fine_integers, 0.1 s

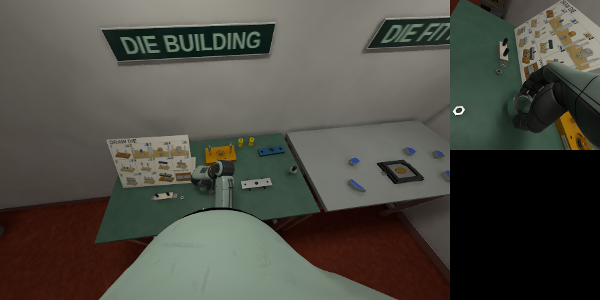R 476 78 72, 0 1 -100, 51 86 1, 49, tips 19 21 149, 31 89 150, 8 90 150, -14 50 69. Base. Head -6 52. Camera 105 -7 846, 61 -6 -79, -10 -99 0
47554,7836,7163,-8364,-30244,-101,4944,1937,2114,14863,3121,8918,14997,763,9019,15011,-1362,5031,6860,0,0,0,-1013,9087

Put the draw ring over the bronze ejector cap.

49889,5906,8923,-10704,-29508,-41,3455,2171,4682,14361,2985,7677,14778,766,7771,14674,-1361,5116,6702,0,1,1,-1013,9087
